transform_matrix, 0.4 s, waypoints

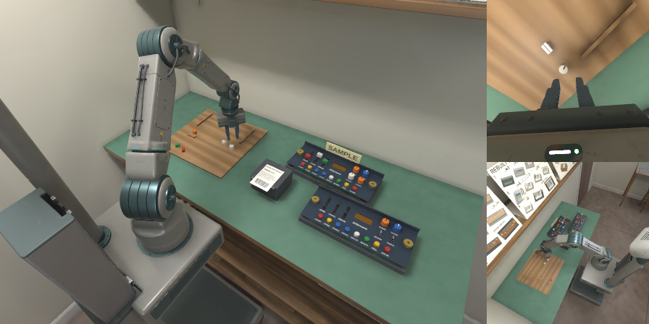R 558 138 84, -1 0 -100, 75 -66 -1, 27. Base. Camera -138 -483 820, 56 46 -69, 59 -81 -6
matrix: 0.660 0.751 -0.012 0.558 0.751 -0.660 -0.002 0.138 -0.009 -0.007 -1.000 0.084; gripper: 0.027
base: 0.000 0.000 0.000

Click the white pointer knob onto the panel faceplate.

matrix: 0.659 0.752 -0.009 0.556 0.752 -0.659 0.001 0.150 -0.006 -0.008 -1.000 0.024
